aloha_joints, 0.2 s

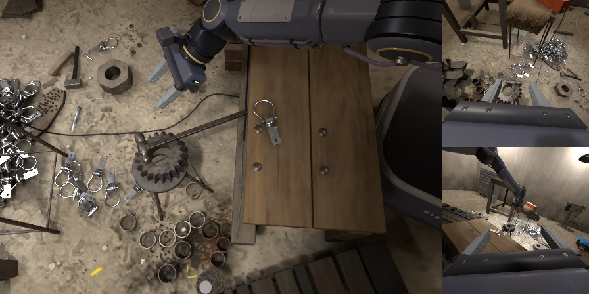R joints 33 45 -2 134 91 71 -34, 381 -117 647, 53 84 -7, 79 -47 39, 110. L joints 13 73 9 47 88 -45 93, 758 403 544, 50 57 -66, 75 -66 0, 59. Torso joints 228. Camera 428 640 1142, 22 -29 -93, -87 -48 -6
[0.227, 1.278, 0.148, 0.815, 1.528, -0.788, 1.624, 0.54, 0.568, 0.788, -0.034, 2.345, 1.583, 1.233, -0.589, 1.00, 0.228]

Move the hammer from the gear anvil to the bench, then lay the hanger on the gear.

[0.228, 1.268, 0.158, 0.824, 1.523, -0.795, 1.622, 0.54, 0.566, 0.773, -0.031, 2.352, 1.584, 1.229, -0.581, 1.00, 0.217]
